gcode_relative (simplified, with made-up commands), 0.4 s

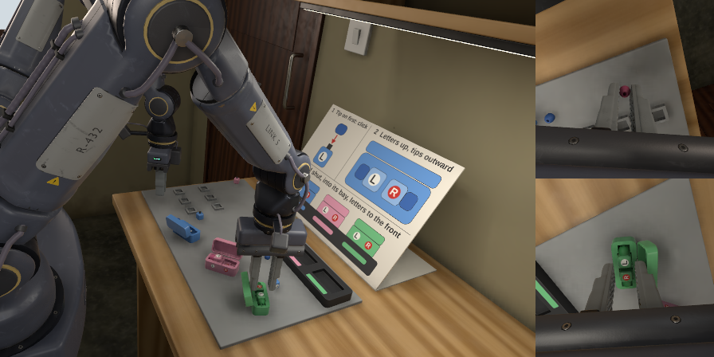R 450 -210 63, 0 0 -100, -94 35 0, 22. L 386 210 40, -1 0 -100, 43 90 0, 11. Base. Camera 131 -673 531, 49 76 -43, 87 -48 13

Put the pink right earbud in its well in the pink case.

T1 G91 G1 X-3.4 Y40.3 Z45.4 A0.0 B0.0 C0.0 S24.5
T2 G91 G1 X96.5 Y14.7 Z14.3 A0.1 B-0.5 C-6.8 S8.9
